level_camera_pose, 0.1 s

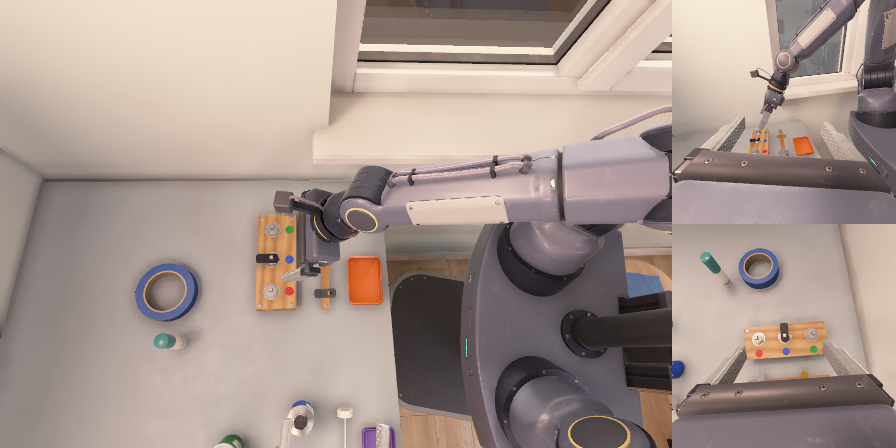R -43 620 186, -52 85 -2, -3 0 100, 110. L 31 502 -89, 8 7 99, 98 18 -9, 110. Camera 762, 6 94 34, 100 -6 0
R489655296448585498497500600110 L508625228508507599598518491110

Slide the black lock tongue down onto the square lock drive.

done
